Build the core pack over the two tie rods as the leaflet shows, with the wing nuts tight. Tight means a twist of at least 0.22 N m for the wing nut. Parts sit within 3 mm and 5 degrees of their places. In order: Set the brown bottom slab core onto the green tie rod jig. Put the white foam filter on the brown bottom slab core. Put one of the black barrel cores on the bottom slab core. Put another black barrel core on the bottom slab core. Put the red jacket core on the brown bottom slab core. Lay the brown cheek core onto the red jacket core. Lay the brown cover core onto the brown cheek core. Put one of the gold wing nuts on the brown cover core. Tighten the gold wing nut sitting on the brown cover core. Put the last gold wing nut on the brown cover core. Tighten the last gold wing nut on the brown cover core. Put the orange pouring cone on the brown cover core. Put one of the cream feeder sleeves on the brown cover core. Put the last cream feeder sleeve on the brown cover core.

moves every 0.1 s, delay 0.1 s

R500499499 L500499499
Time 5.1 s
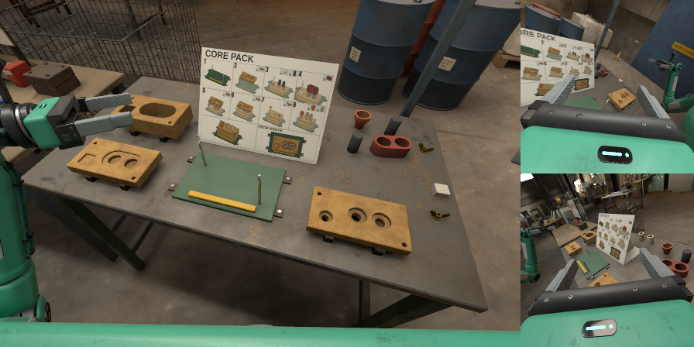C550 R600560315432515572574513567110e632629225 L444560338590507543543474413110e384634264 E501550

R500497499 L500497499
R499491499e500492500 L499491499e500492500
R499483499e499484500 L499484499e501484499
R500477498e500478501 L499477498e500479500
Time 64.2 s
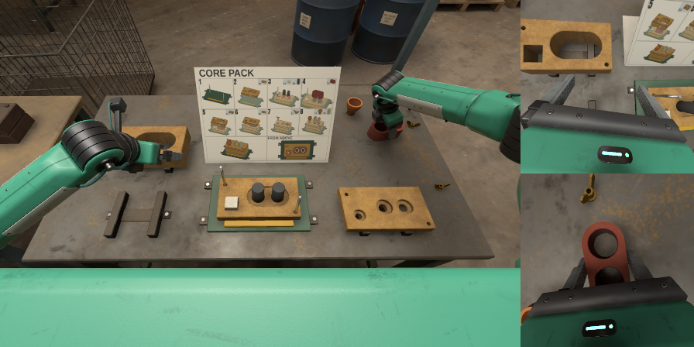C557 R619662400540591509521500402063e621573314 L434625346509582557599500484110e358607260 E500557

hold
hold
R499487498500499500490
R496475496500496500500
R490473491500490500500
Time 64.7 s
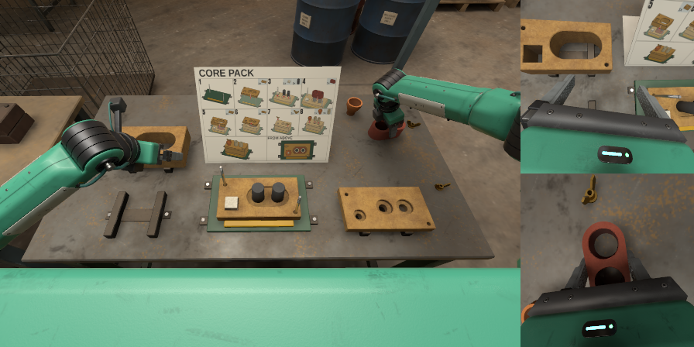C557 R619659399540591509522500403063e622571313 L434625346509582557599500484110e358607259 E500557

R485478484500485500500
R482481482500482500500
R481483483499482500500
R480483483500481500500
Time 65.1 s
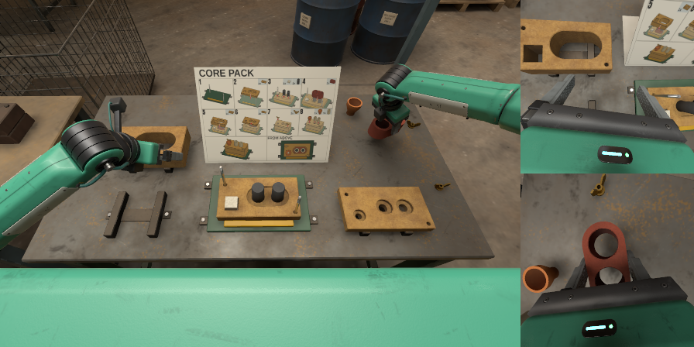C557 R612650394537591518544500410063e631565308 L434625346509582557599500484110e358607260 E500557

R480484483500481500500
R481483483500482500500
R481483482500482500500
R480483482500482500500
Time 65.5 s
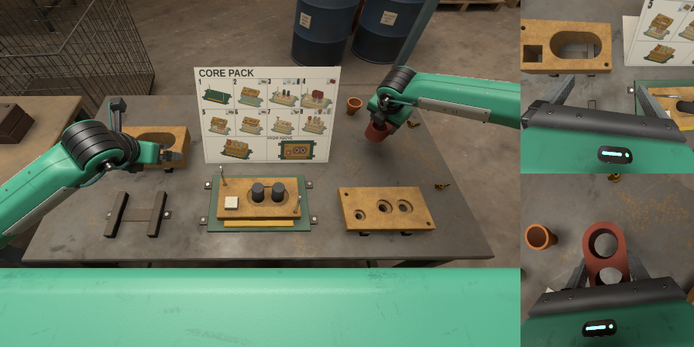C557 R603644387531591528568500427063e637560301 L434625346509582557599500484110e358607260 E500557

R480483482500481500500e510490489
R480485483500481500500e508490491
R479486483500482501500
R478488481499482500500
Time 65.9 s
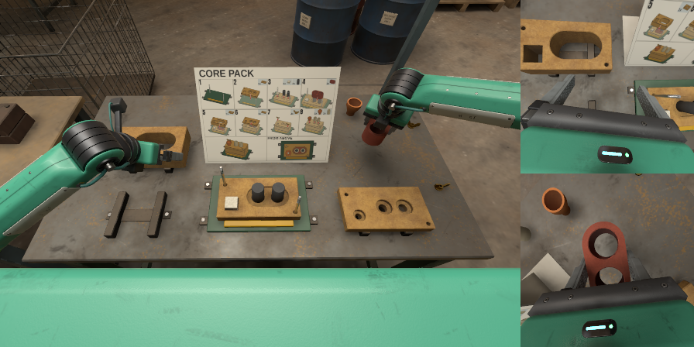C557 R594637379521591536586500449063e642556296 L434625346509582557599500484110e358607260 E500557

R478489481500481500500
R477492481500482500500
R477494481500482500500
R476496481500481500500
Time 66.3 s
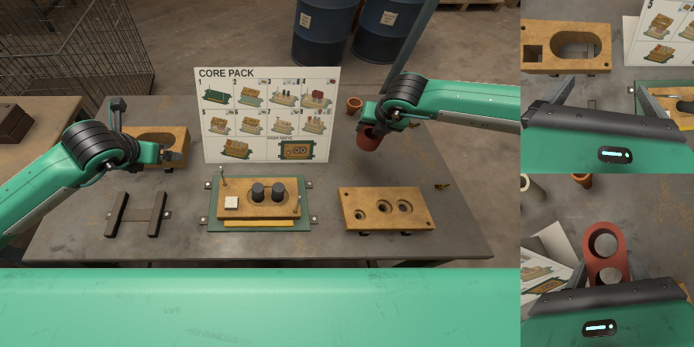C557 R584634372511591540597499475063e645555292 L434625346509582557599500484110e358607260 E500557

R475498480500481500500e501497499
R474498480500482500500e500497500
R474498481500481500500e499499502
R474499482500481501500e499499502
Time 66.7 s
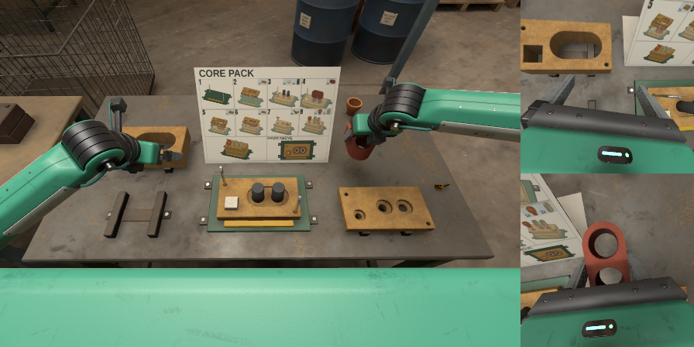C557 R573633363499591541600499504063e647554290 L434625346509582557599500484110e358607260 E500557

R474498482500482501500
R473498483500482500500
R472499483500481500500
R472499484500481500500
